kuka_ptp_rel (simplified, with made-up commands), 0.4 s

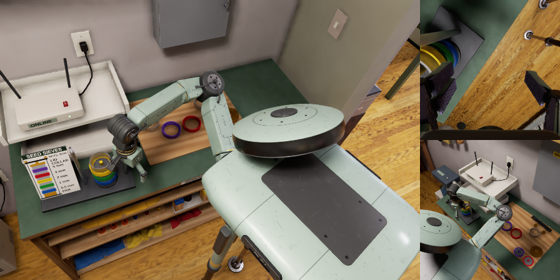R joints 27 112 -68 122 -60 95 -9, 501 238 990, 1 1 -100, -95 -32 -1, 100. Torso joints 617. Base. Camera -50 462 1975, 40 -44 -80, -64 -76 11

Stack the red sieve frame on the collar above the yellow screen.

PTP_REL {A1 15.14, A2 -6.68, A3 2.77, A4 8.89, A5 -2.20, A6 2.18, A7 -7.06}
